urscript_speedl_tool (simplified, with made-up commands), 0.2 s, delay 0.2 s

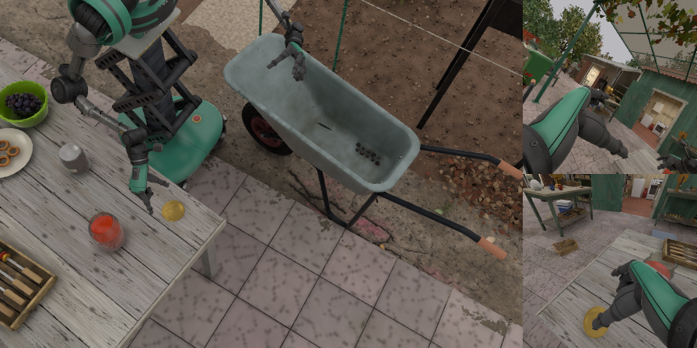R -273 1475 665, 49 85 -21, -39 0 -92, 66, tips 15 -9 124, 15 101 125, 6 43 74, -10 40 66, -21 39 60. L 139 1294 1082, -61 9 -79, -70 42 58, 96, tips 15 12 123, 21 -106 124, 4 -106 125, -13 -107 122, -28 -104 102. Camera 2331, 4 89 46, 100 -5 0

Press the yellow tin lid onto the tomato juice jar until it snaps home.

right: speedl(in_tool([-0.066, -0.040, 0.151, 0.13, -0.04, -0.18]), a=5)
right: rq_move(79)
right: set_thumb([0.000, 0.000, 0.000])
right: set_index([0.000, 0.000, 0.000])
right: set_middle([0.000, 0.000, 0.000])
right: set_ring([0.000, 0.000, 0.000])
right: set_little([0.000, 0.000, 0.000])
left: speedl(in_tool([0.000, 0.000, 0.000, 0.00, 0.00, 0.00]), a=5)
left: rq_move(0)
left: set_thumb([0.000, 0.000, 0.000])
left: set_index([0.000, 0.000, 0.000])
left: set_middle([0.000, 0.000, 0.000])
left: set_ring([0.000, 0.000, 0.000])
left: set_little([0.000, 0.000, 0.000])
